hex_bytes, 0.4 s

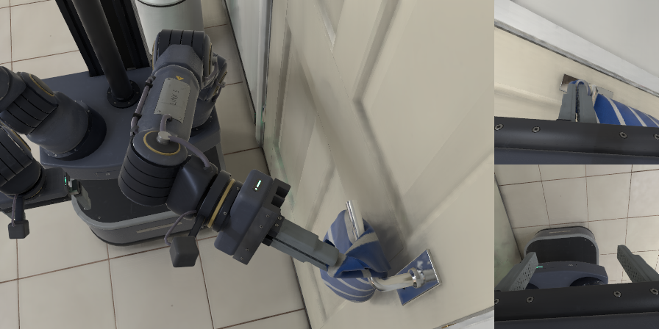R -360 872 319, 0 100 0, -98 0 -22, 110. L 89 562 148, 89 17 -42, -30 92 -26, 2. Camera 1645, 0 90 43, 100 0 0

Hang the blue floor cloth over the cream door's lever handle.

800800800800800800000803A85767769871483FFF
